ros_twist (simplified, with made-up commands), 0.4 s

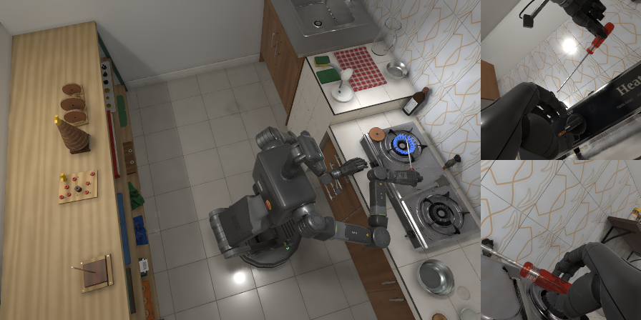R 658 -192 202, 63 -28 -72, 63 -36 69, 17, tips 14 30 124, 25 62 125, 5 63 125, -10 43 56, -22 41 51. L 563 1 24, 96 -11 -26, -26 3 -96, 26, tips 15 -26 124, 21 -67 125, 4 -67 125, -13 -68 121, -28 -70 109. Base. Camera -372 -402 1642, 16 40 -90, 93 -37 1

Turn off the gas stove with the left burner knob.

right_twist: {linear: {x: -0.067, y: 0.034, z: -0.077}, angular: {x: 0.43, y: 0.22, z: -0.40}}
right_gripper: {position: 0.002}
right_thumb: {thumb_x: 0.004, thumb_y: 0.002, thumb_z: 0.000}
right_index: {index_x: 0.000, index_y: -0.004, index_z: -0.002}
right_middle: {middle_x: 0.000, middle_y: 0.000, middle_z: 0.000}
right_ring: {ring_x: 0.000, ring_y: 0.000, ring_z: 0.000}
right_little: {little_x: 0.000, little_y: 0.000, little_z: 0.000}
left_twist: {linear: {x: 0.000, y: 0.001, z: 0.000}, angular: {x: 0.00, y: 0.00, z: 0.00}}
left_gripper: {position: 0.026}
left_thumb: {thumb_x: 0.000, thumb_y: 0.000, thumb_z: 0.000}
left_index: {index_x: 0.000, index_y: 0.000, index_z: 0.000}
left_middle: {middle_x: 0.000, middle_y: 0.000, middle_z: 0.000}
left_ring: {ring_x: 0.000, ring_y: 0.000, ring_z: 0.000}
left_little: {little_x: 0.000, little_y: 0.000, little_z: 0.000}
cmd_vel: {linear: {x: 0.000, y: 0.000}, angular: {z: 0.000}}
